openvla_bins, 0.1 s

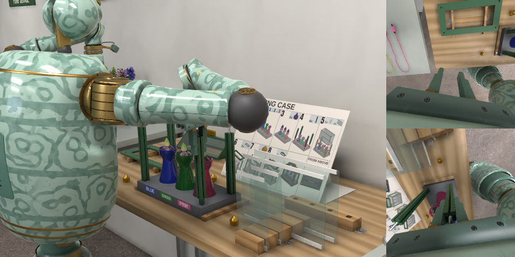R 15 57 1378, 6 94 34, -77 26 -58, 20. L -357 -158 1861, 5 97 24, 36 21 -91, 34. Base. Camera 600, -5 -97 -24

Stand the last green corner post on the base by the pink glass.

127 128 130 127 128 128 0 128 128 128 128 128 128 78 128 128 128
